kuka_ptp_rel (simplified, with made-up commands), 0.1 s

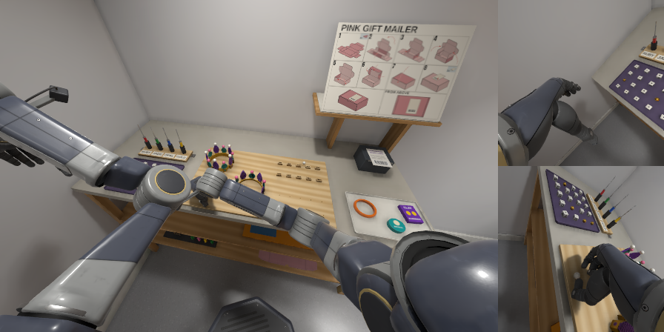R joints 2 44 -57 84 17 -74 31, 522 81 26, 4 1 -100, 89 46 4, 13, tips 17 27 106, 17 67 108, 6 43 74, -10 41 65, -22 39 59. L joints -17 83 50 86 -70 -92 -10, 535 405 279, 0 0 -100, -64 -77 0, 96, tips 15 12 123, 21 -106 124, 4 -106 125, -13 -107 122, -28 -104 102. Torso joints 577. Base. Camera 113 -18 591, 68 -16 -71, -23 -97 0

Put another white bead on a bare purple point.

R: PTP_REL {A1 0.05, A2 -0.62, A3 -0.18, A4 -0.72, A5 -0.44, A6 1.10, A7 -0.12}
R: GRIP(6.6)
